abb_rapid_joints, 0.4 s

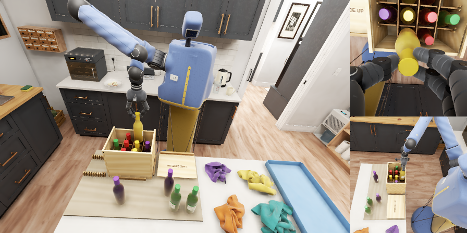R joints 132 34 -118 131 -67 23 -106, 565 -134 426, 1 -2 -100, 35 -94 2, 16, tips 0 -24 176, 15 15 178, -15 15 177. Torso joints 857. Base. Camera 1250 305 1016, -77 -22 -59, -34 94 9
MoveAbsJ [132.0,33.6,-117.6,131.4,-67.0,23.4,-106.4], vmax, fine, tool0;
g_MoveTo 16.2;
Set_thumb [0.0,-23.6,175.7];
Set_index [15.2,15.4,177.9];
Set_middle [-15.2,14.8,177.4];
Set_torso [857.0];
Set_base [0.0,0.0,0.0];

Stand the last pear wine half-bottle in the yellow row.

MoveAbsJ [131.0,33.8,-117.6,131.7,-66.5,22.5,-106.1], vmax, fine, tool0;
g_MoveTo 1.7;
Set_thumb [0.0,4.7,162.8];
Set_index [15.2,-10.5,165.0];
Set_middle [-15.2,-7.0,167.5];
